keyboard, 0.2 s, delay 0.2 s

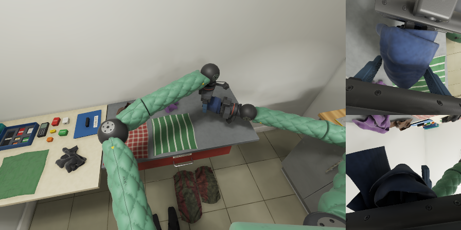R 139 700 677, -94 -4 33, -34 6 -94, 8. L 134 711 683, 0 100 1, -34 1 -94, 88. Base. Camera 1645, -6 75 65, 100 7 0

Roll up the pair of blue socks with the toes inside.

R> x1
